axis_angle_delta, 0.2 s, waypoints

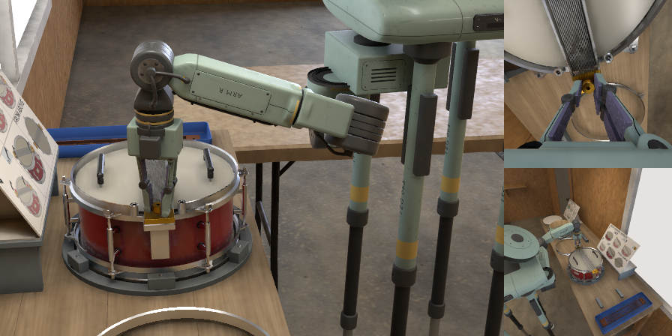R 654 285 1010, 0 0 -100, -92 38 0, 20. Base. Camera 825 1581 1658, -23 -88 -41, -97 25 1

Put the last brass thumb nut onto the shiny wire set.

position: -0.1 -0.1 -0.1; rotation: 0.00 0.00 -1.00 26.0; gripper: 1.2
base: 0.0 0.0 0.0
